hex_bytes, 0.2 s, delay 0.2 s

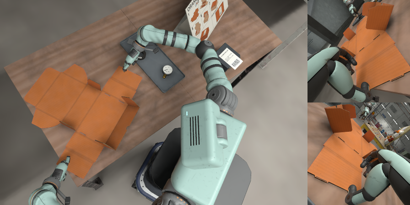R 5 1130 597, -13 98 -16, -65 -20 -74, 29, tips 13 10 91, 13 68 92, 5 37 62. L -245 1131 99, 4 98 21, -19 21 -96, 29, tips 13 -11 91, 13 -68 91, 5 -37 63. Base. Camera 1179, 11 93 34, 99 -12 0

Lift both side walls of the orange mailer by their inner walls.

80C7E0935800800800A2380080080080080080080080080080581091780080681CA4A800800800800800800800800800800800800
